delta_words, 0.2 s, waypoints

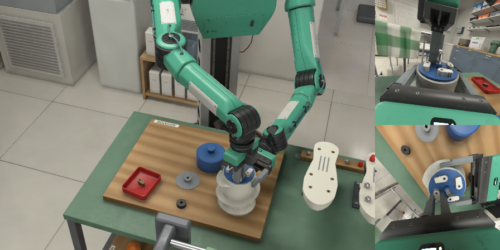R 146 1013 972, 1 100 -1, 63 0 77, 14. L 152 1042 1006, -63 0 -78, -78 0 63, 99. Base. Camera 1184, 0 64 77, 100 1 0

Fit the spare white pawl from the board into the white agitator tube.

R down 2 tipaway 0 open 14 L down 2 tipaway 0 close 19 B500500500
